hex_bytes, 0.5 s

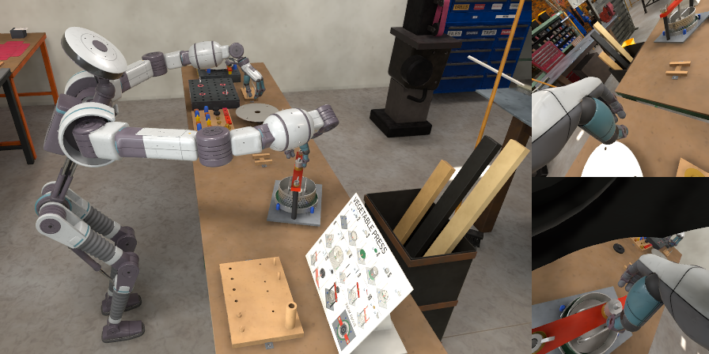R 153 907 1556, 0 100 0, -61 0 79, 69, tips 24 11 153, 30 101 154, 6 101 154. L -47 914 2260, 0 100 1, -89 0 45, 16, tips 21 -40 153, 30 -76 155, 6 -76 155. Base. Camera 1107, 1 54 84, 100 -3 0

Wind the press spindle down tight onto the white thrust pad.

8407788028008008007B47C17CD8028007A08007FE79C800800800800800800800DDC800800800800800800800800800800800800
